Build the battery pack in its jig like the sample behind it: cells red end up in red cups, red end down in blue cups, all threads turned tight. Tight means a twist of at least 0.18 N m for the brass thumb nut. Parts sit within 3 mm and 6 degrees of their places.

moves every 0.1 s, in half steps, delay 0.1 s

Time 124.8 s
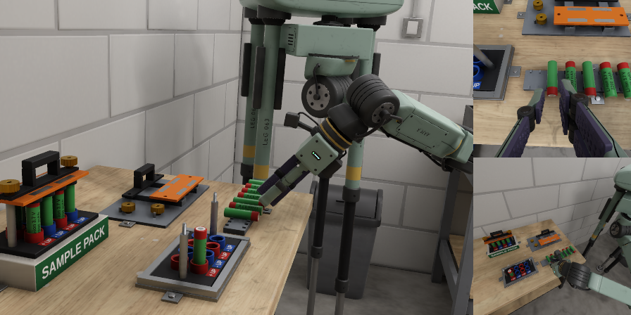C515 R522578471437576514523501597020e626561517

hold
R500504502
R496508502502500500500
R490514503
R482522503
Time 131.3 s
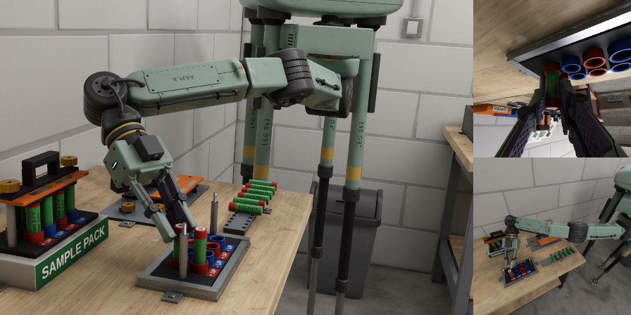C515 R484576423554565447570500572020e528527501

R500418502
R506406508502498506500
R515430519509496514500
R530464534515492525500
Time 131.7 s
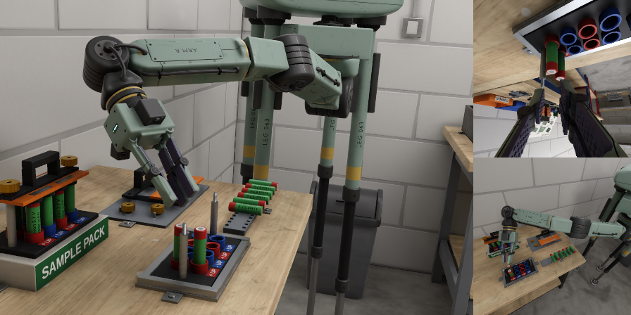C515 R484560423553567448569501572020e529519503

R547500557524486541500
R565520576531482556500e664486466
R577530592538480568500
R584534599542478572500
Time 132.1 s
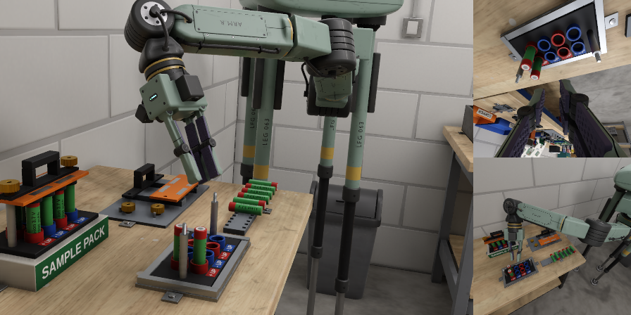C515 R494558435534587464562508578020e553512498

R584536603544478574500
R584538605546478575500
R582538603546478573500
R576538598542478570500
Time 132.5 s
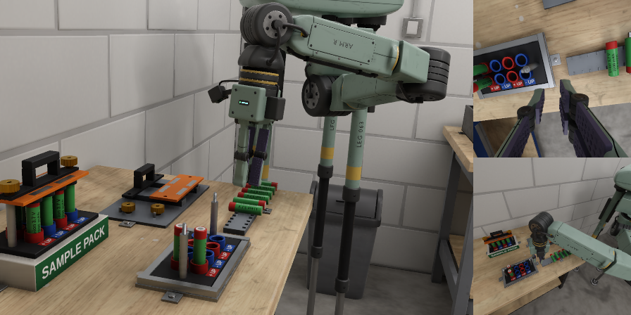C515 R512565457486599494543512590020e599525500

R557540585536482560500
R536542570529488546500
R515538549522492531500
R500530528513496517500
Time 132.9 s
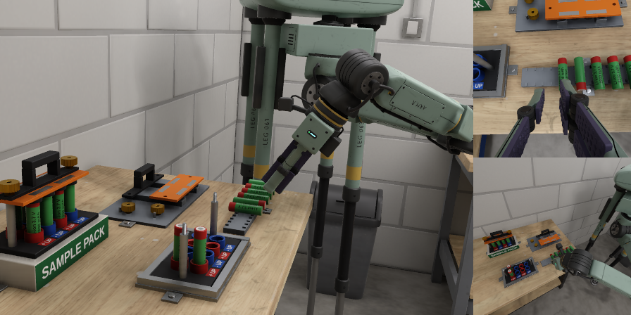C515 R525574475444582512527504596020e628554517

R493520512
R494512504502500502500
hold
hold
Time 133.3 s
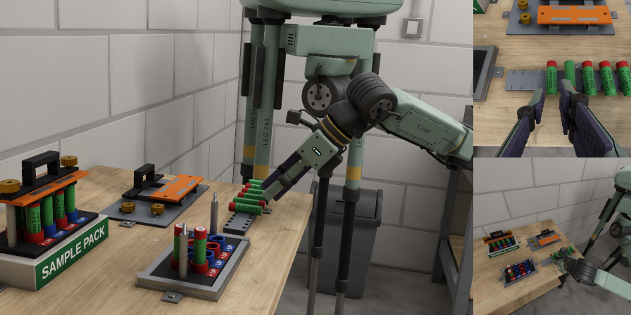C515 R524578479438577516525500597020e630561521

R498502500
R496506498
R488516501502500498500
R482522503
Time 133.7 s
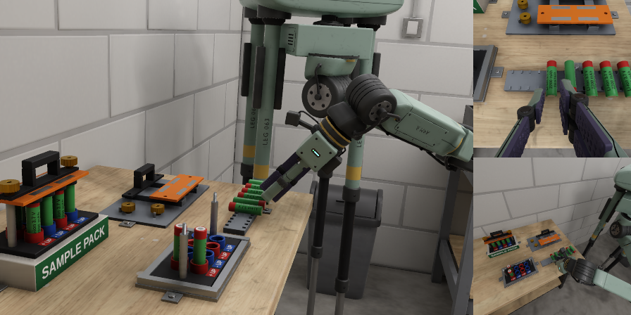C515 R524579479438577516525500597020e630562521

R478528505
R478528507
R482520505
R490512503
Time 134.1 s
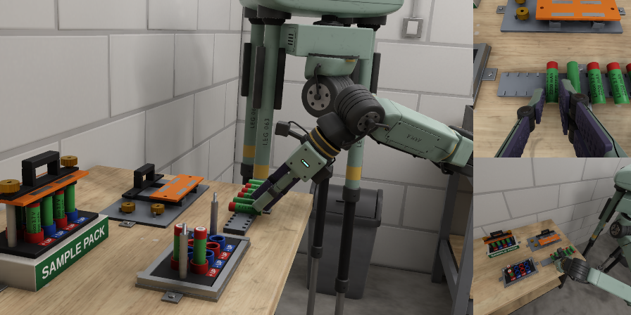C515 R519584480438577517525499597020e628564520

hold
hold
hold
R500500500500500500492
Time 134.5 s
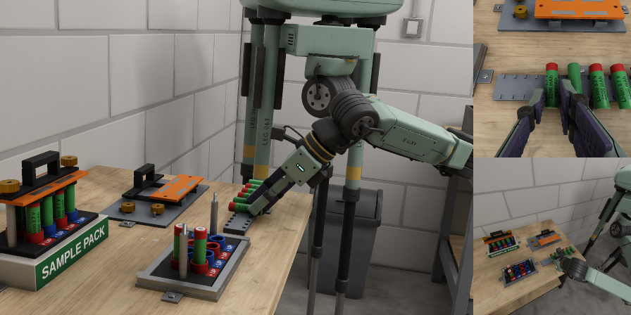C515 R518586480438577516525499597020e627564519

hold
hold
hold
hold
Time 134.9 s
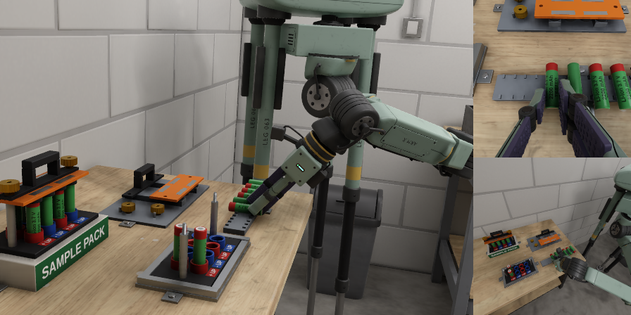C515 R518586480438577516525499597018e627564519

R500500500500500500492
R500492500
R500480498
R496458492496502496500
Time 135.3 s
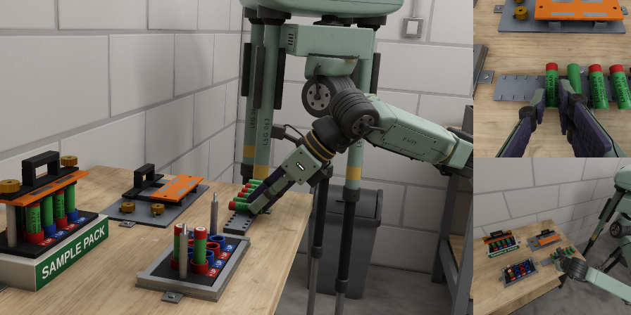C515 R518585480438577516525499597017e627564519

R491434480489506489500
R484424461478514473500
R474424435465524458500
R461428414453532445500
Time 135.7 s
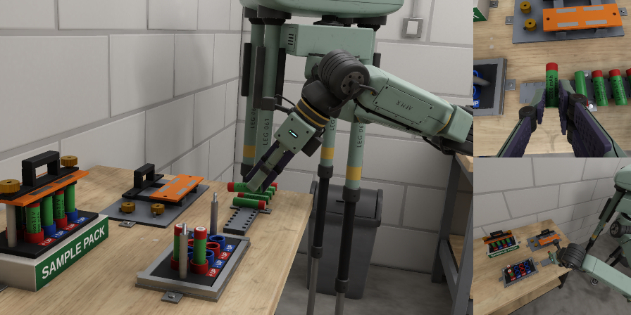C515 R516571474451586511533506594017e622550512

R452430403444536435500
R450432399440538429500
R450434397438540427500
R452438397438540429500
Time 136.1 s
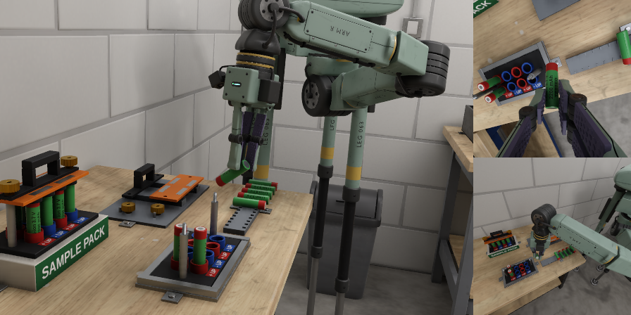C515 R506556453496598481563517575017e593519500

R454444400438538431500
R461458414444534439500e400472506
R468476432455528449500e432506496
R481510453470520466500e463518492
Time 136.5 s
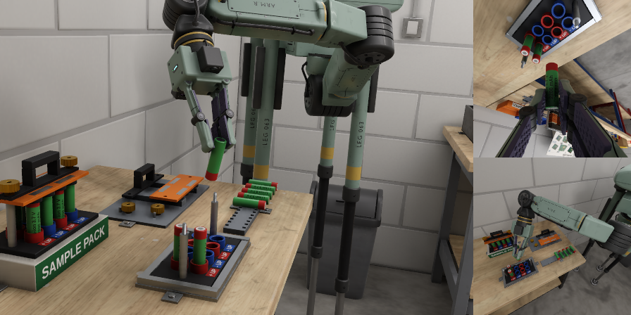C515 R496545434529575441586506550017e565506500

R490546473483512481500e485524491
R497572488494504492500
R500582496498502498500
R502582500
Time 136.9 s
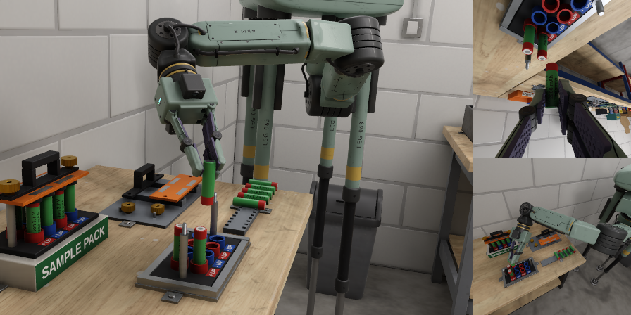C515 R494555429533564431590500543017e560511498

R502576500
R500560500
R500536500
R500516500
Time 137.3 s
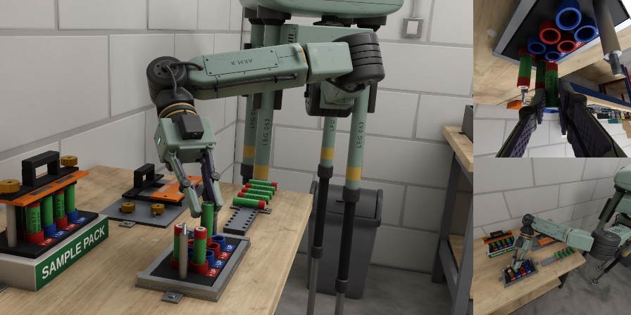C515 R494570429533564431590500543017e560517496

R500504500
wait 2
R500502500
R500506502502500498500
R502510502
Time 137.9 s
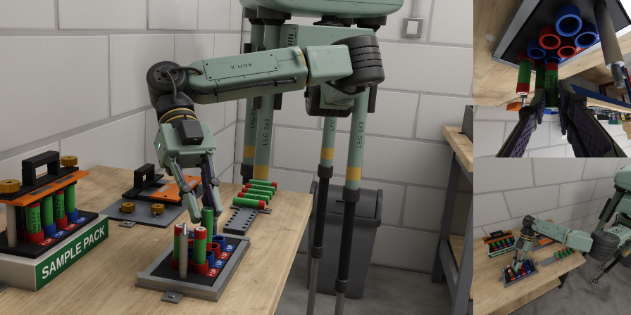C515 R494571429533564431590500543017e560518496

R502510500
R500510500
R500510500
R500510500
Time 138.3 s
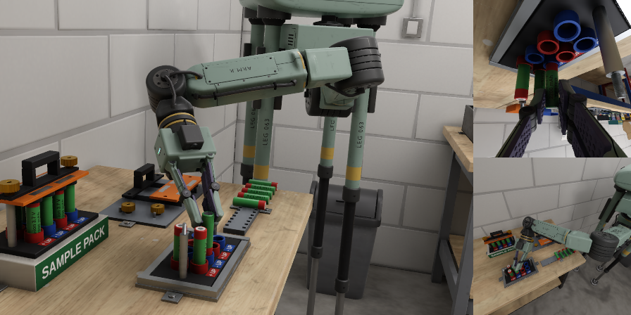C515 R494573429533564431590499543017e560519495

R500508500
R500508500
R500510500
R500508500
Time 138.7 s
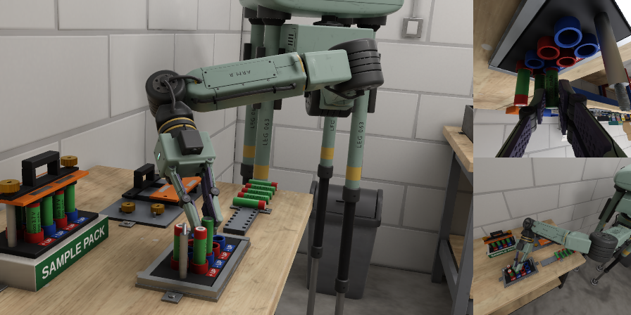C515 R494575429533564431590499543017e559520495

hold
hold
R500502500502500500510
R500502500502500500503
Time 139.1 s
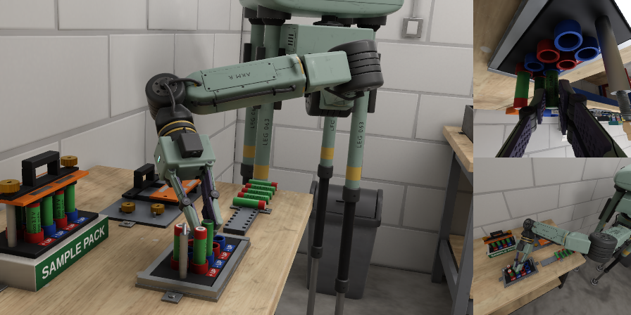C515 R494576429533564431590499543017e559521495

R500494500
R500480500
R504466506502498504500
R509454516506496508500
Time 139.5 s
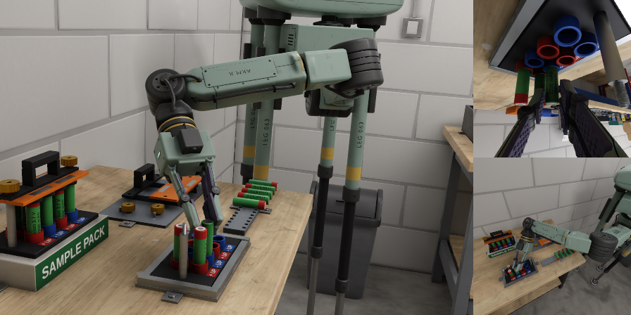C515 R494574429533565432590499543020e559520495

R518456531513490517500
R529472552524484529500e558496501
R544490574534478540500
R555506591543472550500
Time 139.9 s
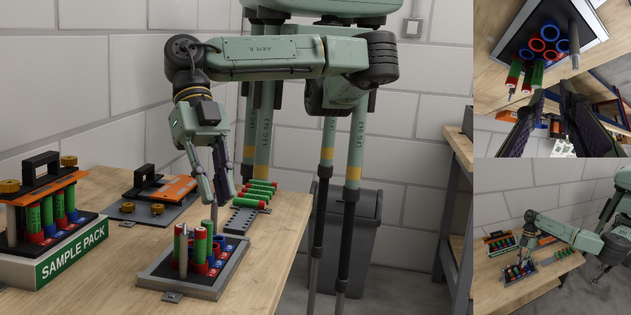C515 R499566438527579444585508551020e568516496

R562510601547468555500
R566512606550466559500
R569514612554464561500
R567514612554464559500
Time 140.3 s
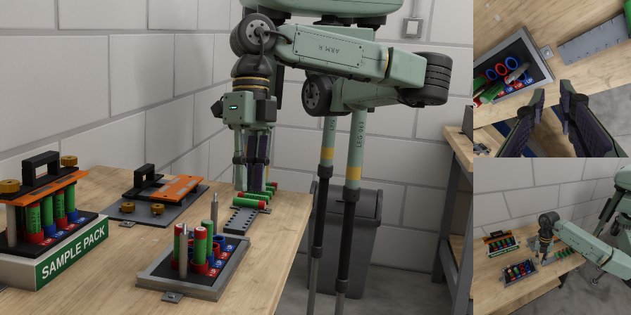C515 R513568460498597477565519574020e595524499

R567514610554466559500
R562516607551468557500
R552520597545470553500e598634592
R535526582536476542500
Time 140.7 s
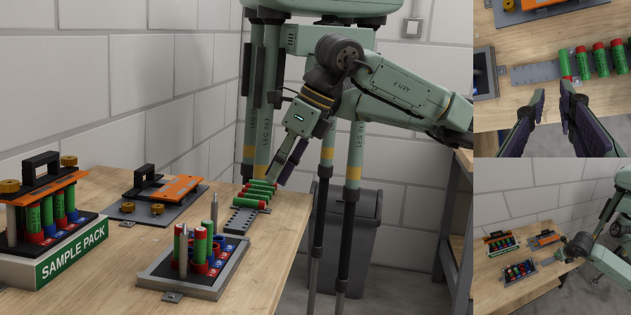C515 R526571483458590507537510592020e624547513

R515528559528484528500
R500528538519490519500
R493520518
R492514508504500502500
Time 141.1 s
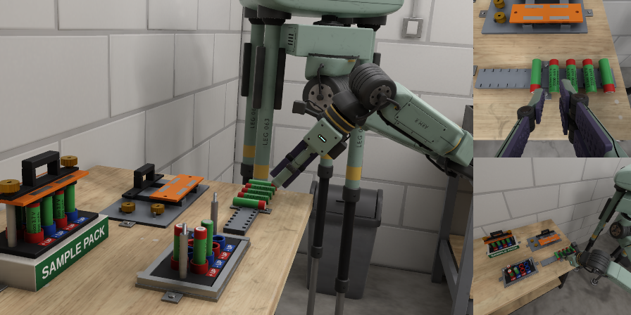C515 R529577494439578515525501597020e634568528

R496508502
hold
R500500500
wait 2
R498502500
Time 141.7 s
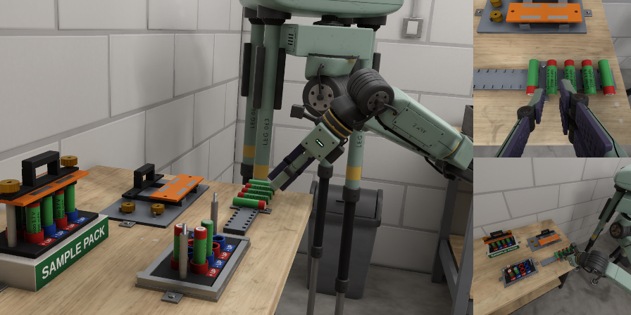C515 R528578495439578516526499597020e634569529

R494504500
R488514503
R482524505
R476528507
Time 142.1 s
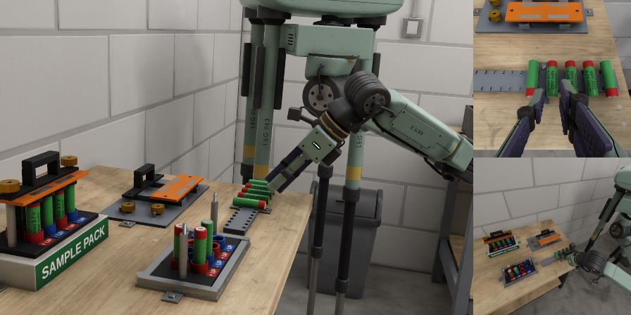C515 R526580495439578516526499597020e633570529

R476528507
R484522505
R492512502
R496504500
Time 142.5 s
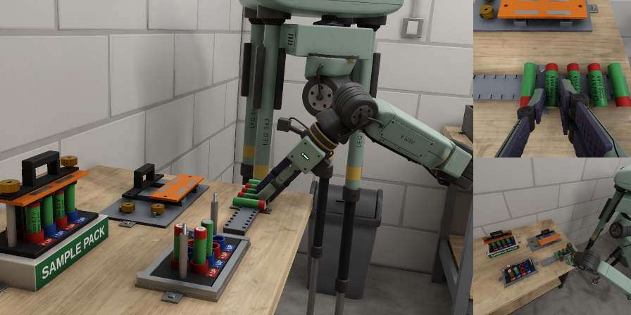C515 R522585497439578516526499597020e632573528

R498502500
hold
hold
R500500500500498500492
hold
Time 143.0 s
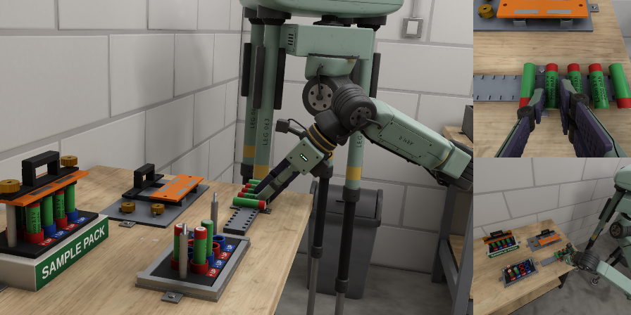C515 R522586497439578516526500597020e631573528

hold
hold
hold
R500500500500500500492
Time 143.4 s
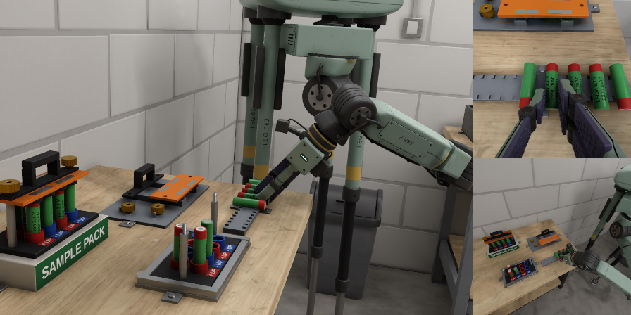C515 R522586497439578516525500597018e632573528

R500496500
R500486500
R500472498498502500500
R497452490496502494500
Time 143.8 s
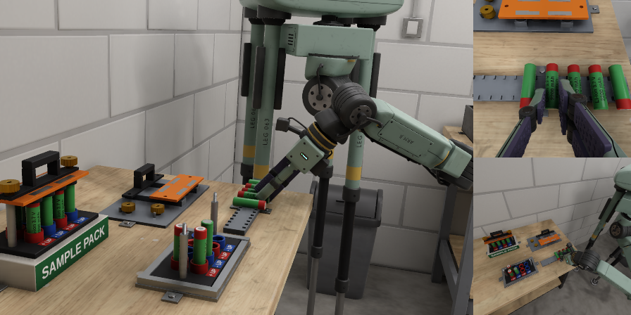C515 R522585497439578516525499597017e632572527

R491436479493504488500
R480438459487508479500
R468444440480510467500
R457450418471514454500
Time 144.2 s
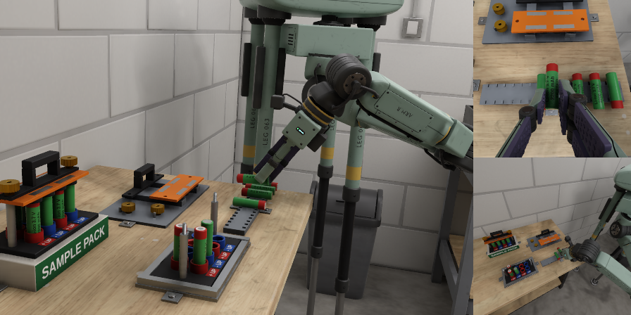C515 R520573492447584513528503596017e627558518

R448452405467518444500
R442452395462520438500
R442454393460518438500
R442456391458520438500
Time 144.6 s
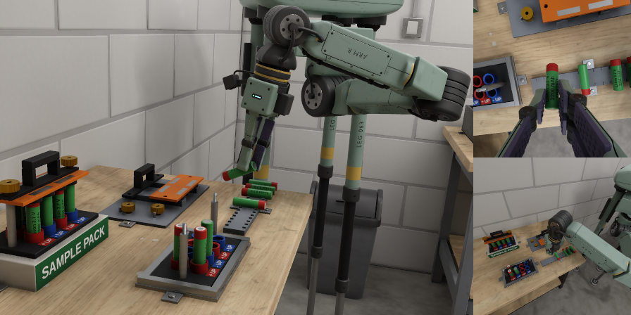C515 R509562472485599497543509590017e600527501

R442460393458520438500
R442462393458520436500
R444464395460520438500
R453470409465518446500
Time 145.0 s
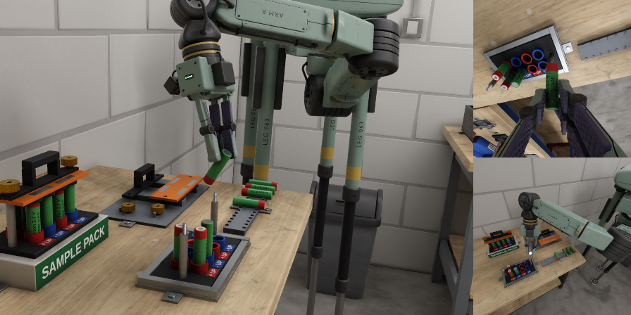C515 R496553449528591469560509579017e563510498

R462482424469516452500
R473508443476512465500
R482536461485510477500
R495562478491506488500
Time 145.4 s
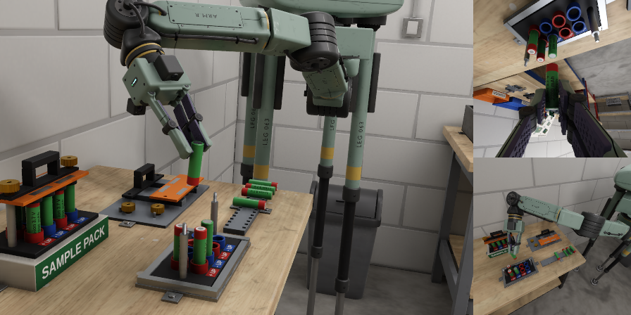C515 R487549433551568447570502571017e538511503

R499578490
R502580496500500498500
R502576500
R500556500
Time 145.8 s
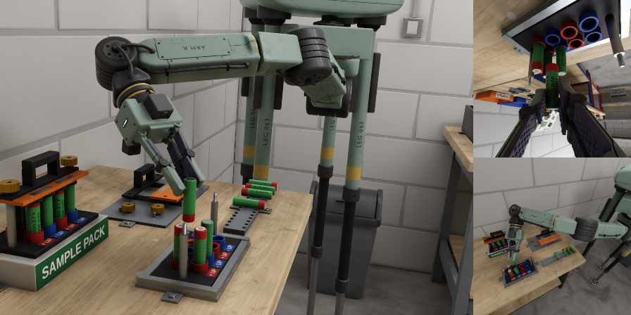C515 R486563430554563444572500569017e536518500

R500528500
R500510500
hold
R502500500
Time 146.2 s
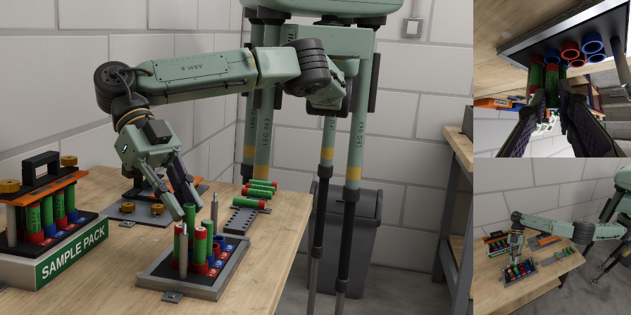C515 R486571430554563444572500569017e535522499

hold
R500500500
R498504502
R498508504
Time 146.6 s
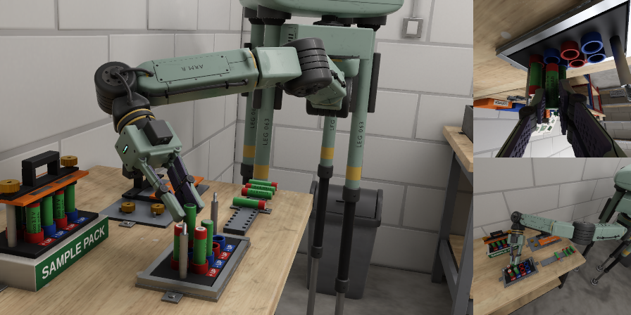C515 R486571430554563444572500569017e536522499

R498510502
R500510500
R500510500500500502500
R500510500
